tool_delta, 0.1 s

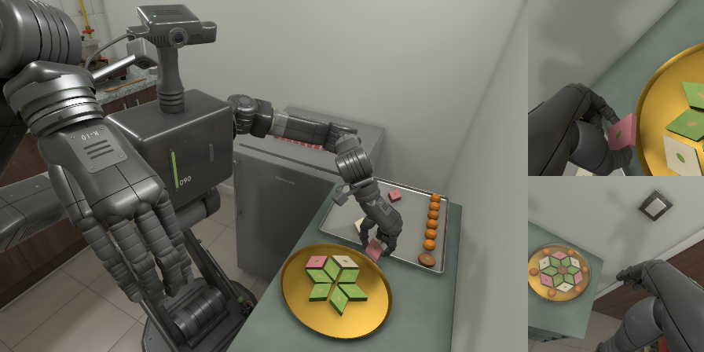R -120 257 235, 0 100 0, 75 0 -66, 96, tips 15 -12 123, 21 106 124, 4 106 125, -13 107 122, -28 104 102. L 290 594 549, 0 100 1, -79 -1 62, 19, tips 15 -22 124, 15 -69 126, 7 -44 66, -10 -41 60, -21 -41 54. Base. Camera 655, 1 57 82, 100 -2 0

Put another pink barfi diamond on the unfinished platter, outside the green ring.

R500500500 L552476500501500490485t500493499i501507499m500500500r500500500l500500500 B500500500
